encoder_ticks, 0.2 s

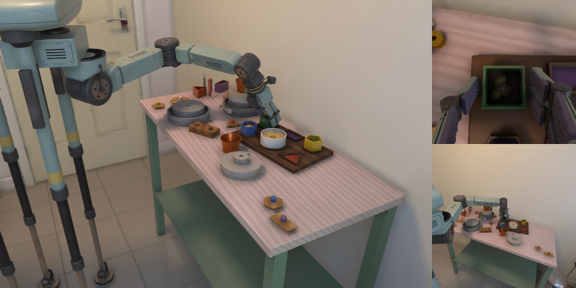R joints -49 96 88 99 112 86 -81, 847 46 61, 42 23 -88, 48 -87 0, 63. Torso joints 611. Base. Camera 475 -1202 650, 12 87 -48, 99 -14 0
1493,3139,3051,3177,3321,3022,1132,63,611,0,0,2048

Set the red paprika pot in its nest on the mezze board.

1493,3162,3025,3169,3294,3040,1146,63,612,0,0,2048
